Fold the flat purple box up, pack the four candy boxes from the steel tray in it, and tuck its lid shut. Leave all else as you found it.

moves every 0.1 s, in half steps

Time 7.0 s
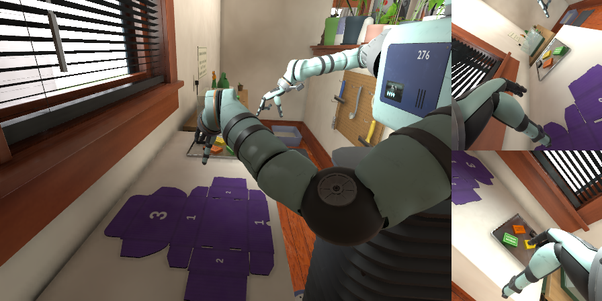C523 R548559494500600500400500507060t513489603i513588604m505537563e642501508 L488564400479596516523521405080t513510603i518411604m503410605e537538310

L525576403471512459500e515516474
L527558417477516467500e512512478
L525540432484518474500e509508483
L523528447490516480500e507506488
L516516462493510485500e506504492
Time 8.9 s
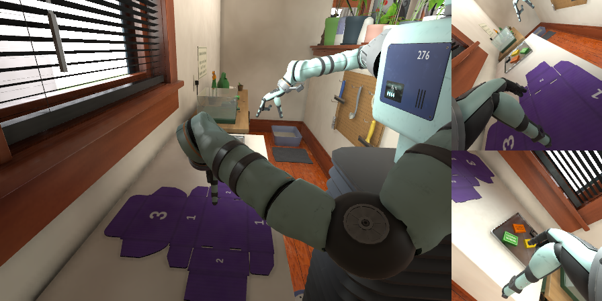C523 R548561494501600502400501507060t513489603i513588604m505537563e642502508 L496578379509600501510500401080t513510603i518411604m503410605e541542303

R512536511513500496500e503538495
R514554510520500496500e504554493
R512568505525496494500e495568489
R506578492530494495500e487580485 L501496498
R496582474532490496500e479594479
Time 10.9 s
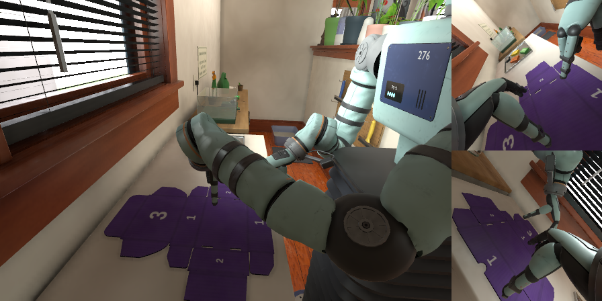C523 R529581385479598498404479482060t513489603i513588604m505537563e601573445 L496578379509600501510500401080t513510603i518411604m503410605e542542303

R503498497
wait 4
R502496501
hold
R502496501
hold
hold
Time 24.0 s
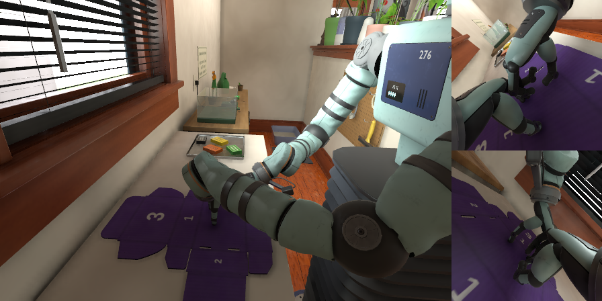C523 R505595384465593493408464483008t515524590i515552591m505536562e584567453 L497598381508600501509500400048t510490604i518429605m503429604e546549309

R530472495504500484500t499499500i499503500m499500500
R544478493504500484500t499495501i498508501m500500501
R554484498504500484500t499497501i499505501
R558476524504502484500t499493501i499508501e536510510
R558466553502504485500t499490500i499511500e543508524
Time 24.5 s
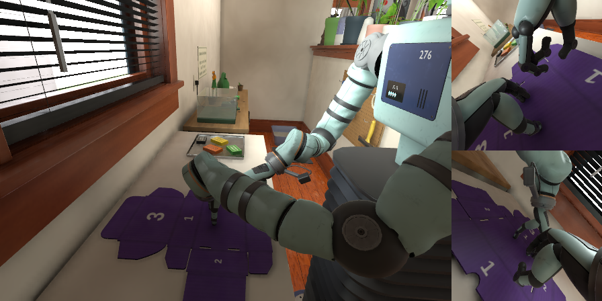C523 R518589386478597496404478483014t514521590i514558591m505536562e590570452 L497598381508600501509500400048t510489604i518429605m503429604e546549309

R563474571502506485500e557506535
R570490577503506482500t499493500i499507500e567504542
R572502578503506482500e571496547
R566514578503506482500e571490554
R544542570504506484500e554482555
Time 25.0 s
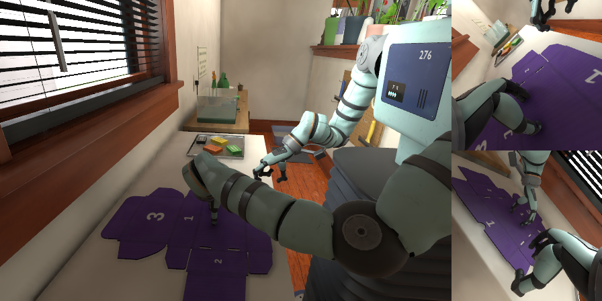C523 R535587404491600498401491487029t513511591i513568592m505536562e608569464 L497598381508600501509500400048t510490604i518429605m503429604e546550309

R523566560504506484500e535480548
R509548535503504489500e516488526
hold
hold
R499498498
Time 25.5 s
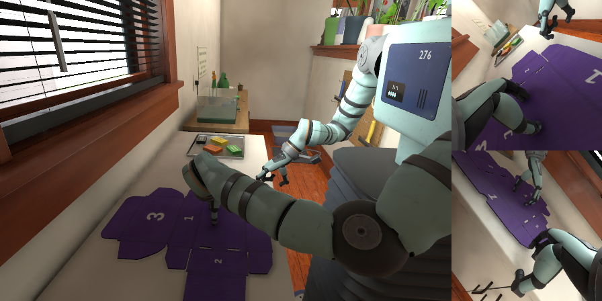C523 R540597415500600500400500490030t512510591i513568592m505536562e613567471 L497598381508600501509500400048t509490604i518430605m503429604e546550309

R499492498501500502500t501502500i501497500
R496458489500498506500i500497499
R490428476499496509500t501509499i501491498m500500498
R480440448499494511500t500502500i500499500m499500500e464518457
R471470419500494513500m500500501e451520442
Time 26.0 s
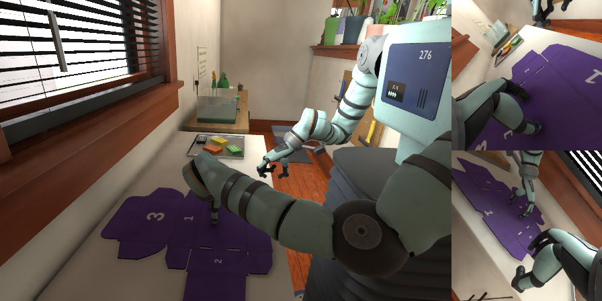C523 R539587411495600499401495488022t513515590i514563591m505537562e609569465 L497598381508600501509500400048t509490604i518430605m503429604e546550309

R467488406500494513500m500500501e449518436
R465496406497494511500e450512440
R469512411497494511500e456504451
R474530420498494513500
R483558451497494511500
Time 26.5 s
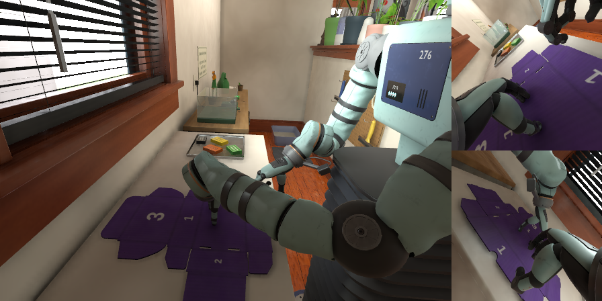C523 R529588384483598498403483483025t513513591i513565591m505536563e596572450 L497598381508600501509500400048t510490604i518429605m503429604e546549309

R492578481498494507500
R499556498
R501520502
hold
hold
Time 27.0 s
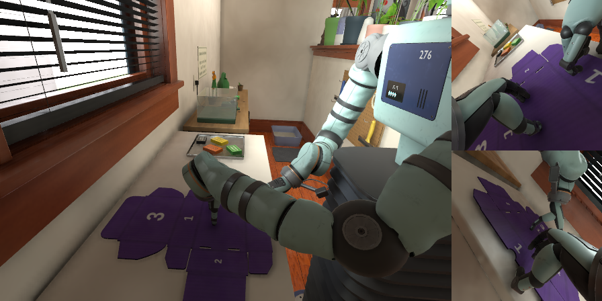C523 R528600382480598496404479480025t513513591i513565591m505536563e596571453 L497598381508600501509500400048t510490604i518429605m503429604e546549309

R498512501498500501500e494498506
R496522499e492498509
R482516501e486496502 L508524493
R470512503e479494498 L511524495
R473510502e484496501 L509524495
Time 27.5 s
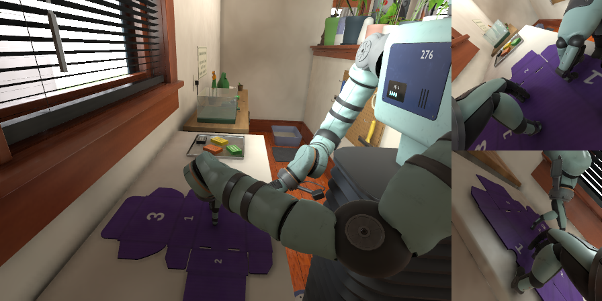C523 R526601382480598495404480480026t513512590i513565591m505536563e593570453 L498598381507600501510500400049t509490604i517429605m503429604e547550309

R482510503e492498502
R484500503e494498502 L503524495
R484488503e494498500
R482474501t498504499e491498497
R477466501499500504500t497499500i500498500e486496496
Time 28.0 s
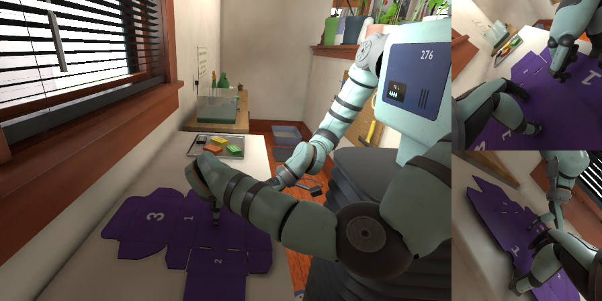C523 R525598382480598495404479480029t516509592i513565591m505536563e592570453 L498598381507600501509500400049t509491604i518429605m503429604e547550309

R471464502499502511500t498505500i501495499m500500499e486496502
R468464504497502518500t498507499i501494498m500500497
R464474505497500518500t497509499
R456486505496500516500t497511498m500500497
R447496506498500513500i500498500m500500498
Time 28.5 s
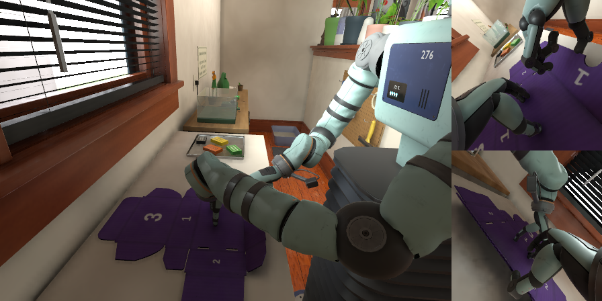C523 R519590383469595493407469481030t516505592i514559590m505537560e589569454 L498598381507600501509500400050t508492604i517429605m503429604e547550309

R443504505499500511500t497511499m500500498
R441516505500500508500i500498500m500500498
R442528507t497511498i500496499e468486506
R453530504i500496500e472488504
R472524504499500498500t499509498
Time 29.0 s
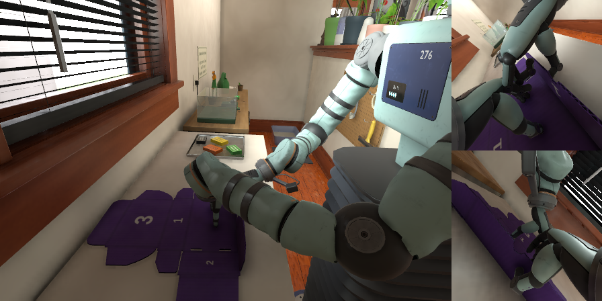C523 R507593383464593493409463481020t514513591i515555589m505537557e582566455 L498598381508600501509500400051t510494604i518429605m504430604e547550309

R482514503t499508498i500498500
R489508504
R502494501502500493500t499507499
R518482499502502487500
R536480495502502485500t499504499i500501501m500499501
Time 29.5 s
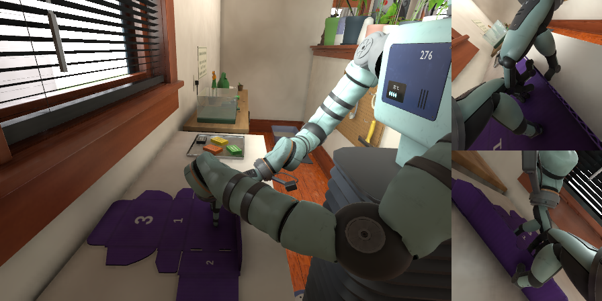C523 R508593384470595494407470481013t514519590i515553589m505537557e582566454 L498598381508600501509500400051t510494604i518429605m504431604e547550309

R551484501502500487500t499500500i499505502m500500504
R556474527504502486500t499493502i498513502m500500505e533510513
R557462556504504484500t499489501i498514501e540506528
R562474573503506482500t499491500e556504539
R568492580503506482500m500500501e567502547
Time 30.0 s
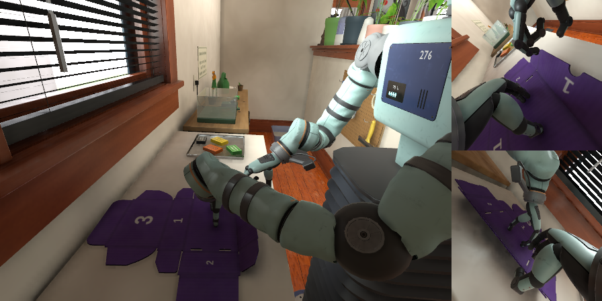C523 R524587393483599496403483483028t513511591i513567591m505537562e593569459 L498598381508600501509500400051t510494604i518429605m504430604e547550309

R571502581504506484500t500499499e571496554
R566514580503506482500e568490557
R543542573505506482500e552482553
R523564560504506484500e535480546
R509546535503504489500
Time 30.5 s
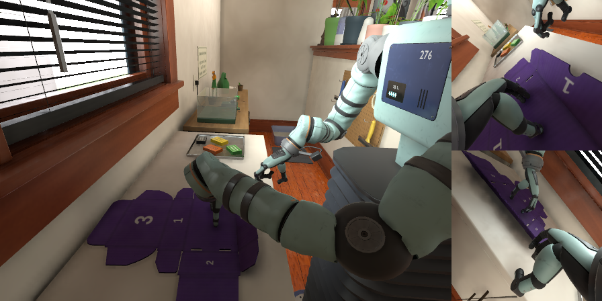C523 R538593412497600499401497488029t513510591i513568591m505536562e608565474 L498598381508600501509500400051t509494604i518429605m504431604e547550309

R502516512
hold
R498498499500500500500
hold
hold
R497462484499498509500t500502500i500497500 L505520494
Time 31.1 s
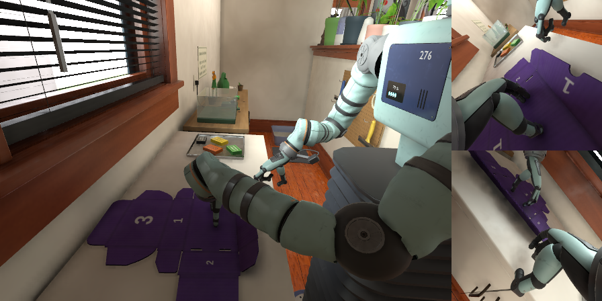C523 R539597415500600500401500489029t513510591i513568591m505536562e609565474 L498598381508600501509500400051t509494604i518430605m504431604e547550309

R491430465499496517500t500503500 L507516496
R482442443498496520500t500509499i501491498m500500498 L516514497499502498500
R474470422497496518500t500502500i500498500m500501500e463518448 L525514499499506498500
R469486413498494520500i500501500m500500501e455514447 L531514499499506498500
R469492413498494520500m500500501e456512446 L534514500499506498500
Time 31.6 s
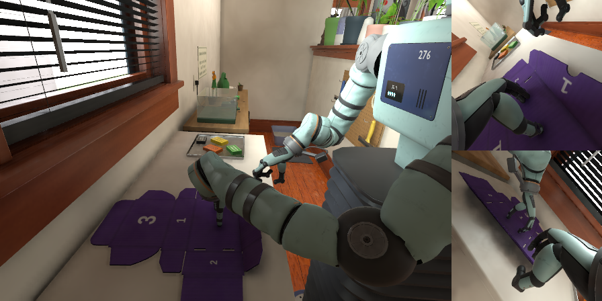C523 R533586398483599497403483485023t513515590i514563591m505537562e601569463 L501598381508600500506500400051t510494604i517429605m503430604e548551307

R469496413498494520500t500498500e458510446 L534514502499508498500
R471496419497494518500e461506449 L530514501499508498500
R482498449497496511500e476502470 L521514500
R495498483e491498492
hold
